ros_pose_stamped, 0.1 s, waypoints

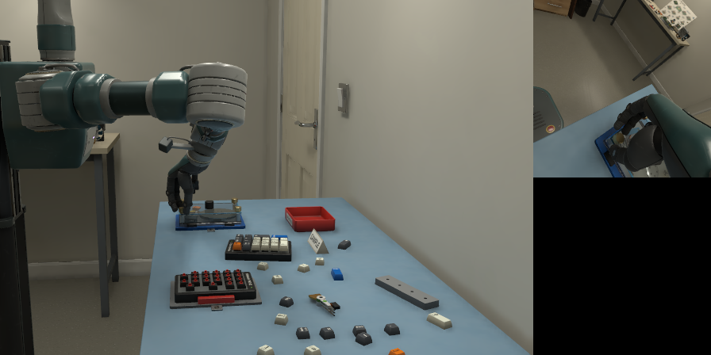R 305 65 903, 0 0 -100, -49 87 0, 21, tips 15 28 125, 24 65 125, 6 65 125, -10 40 66, -21 39 60. Base. Camera 296 -1285 1246, 15 97 -20, 99 -15 1
pose: {position: {x: 0.3049, y: 0.0646, z: 0.9030}, orientation: {x: -0.252, y: 0.968, z: 0.001, w: 0.000}}
gripper: {position: 0.0215}
thumb: {thumb_x: 0.0147, thumb_y: 0.0283, thumb_z: 0.1245}
index: {index_x: 0.0240, index_y: 0.0646, index_z: 0.1249}
middle: {middle_x: 0.0061, middle_y: 0.0650, middle_z: 0.1251}
ring: {ring_x: -0.0098, ring_y: 0.0401, ring_z: 0.0658}
little: {little_x: -0.0211, little_y: 0.0389, little_z: 0.0596}
base: {forward: 0.0000, left: 0.0000, turn_left: 0.000}

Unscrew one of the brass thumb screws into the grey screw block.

pose: {position: {x: 0.3043, y: 0.0642, z: 0.9030}, orientation: {x: -0.258, y: 0.966, z: 0.000, w: 0.001}}
gripper: {position: 0.0110}
thumb: {thumb_x: 0.0147, thumb_y: 0.0343, thumb_z: 0.1245}
index: {index_x: 0.0240, index_y: 0.0606, index_z: 0.1249}
middle: {middle_x: 0.0061, middle_y: 0.0600, middle_z: 0.1251}
ring: {ring_x: -0.0099, ring_y: 0.0401, ring_z: 0.0651}
little: {little_x: -0.0209, little_y: 0.0388, little_z: 0.0597}
base: {forward: -0.0001, left: -0.0007, turn_left: 0.000}
